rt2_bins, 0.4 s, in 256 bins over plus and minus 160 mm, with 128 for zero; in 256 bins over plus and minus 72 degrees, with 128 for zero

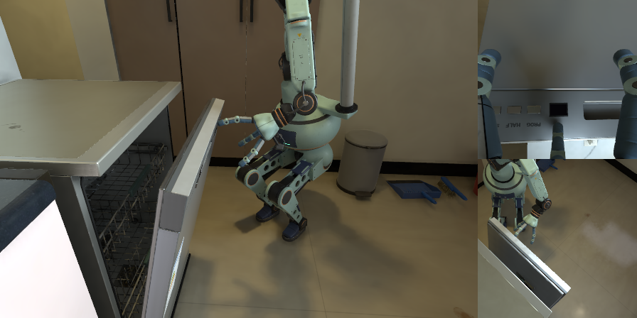R 446 140 686, 64 -55 -53, 76 49 42, 142, tips 0 -82 147, 71 41 147, -72 43 146. Camera 1003 794 1086, -58 -66 -47, -75 66 0

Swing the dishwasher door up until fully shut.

0 179 77 143 124 124 128 0 128 128 128 128 128 128 129 127 129
